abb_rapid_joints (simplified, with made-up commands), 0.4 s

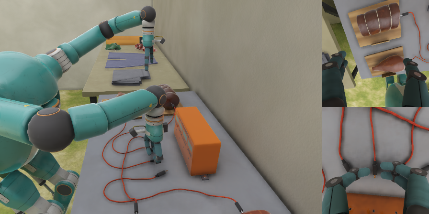R joints 114 55 -77 83 95 -88 -60, 588 -146 20, 0 0 -100, -39 92 0, 20, tips 0 -19 129, 12 18 130, -12 18 130. L joints 139 84 -85 89 -68 106 -53, 516 324 229, 0 0 -100, 0 -100 0, 126, tips 0 75 145, 12 -74 147, -12 -74 147. Torso joints 359. Base. Camera 635 -741 517, -4 89 -45, 100 6 3
T_ROB_R: MoveAbsJ [113.9,55.0,-77.3,83.2,94.8,-87.8,-59.6], v10, fine, tool0;
T_ROB_R: g_MoveTo 20.3;
T_ROB_R: Set_thumb [0.0,-19.4,129.3];
T_ROB_R: Set_index [11.5,18.1,130.5];
T_ROB_R: Set_middle [-11.5,18.1,130.5];
T_ROB_L: MoveAbsJ [138.6,84.3,-85.0,88.7,-68.4,105.8,-53.5], v10, fine, tool0;
T_ROB_L: g_MoveTo 126.1;
T_ROB_L: Set_thumb [0.0,75.1,145.4];
T_ROB_L: Set_index [11.5,-74.0,146.6];
T_ROB_L: Set_middle [-11.5,-74.0,146.6];
Set_torso [359.4];
Set_base [0.0,0.0,0.0];

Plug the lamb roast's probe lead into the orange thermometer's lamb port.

T_ROB_R: MoveAbsJ [111.9,54.4,-77.7,83.3,93.2,-86.0,-59.4], v60, fine, tool0;
T_ROB_R: g_MoveTo 19.8;
T_ROB_R: Set_thumb [0.0,-18.6,129.6];
T_ROB_R: Set_index [11.5,17.5,130.6];
T_ROB_R: Set_middle [-11.5,17.5,130.6];
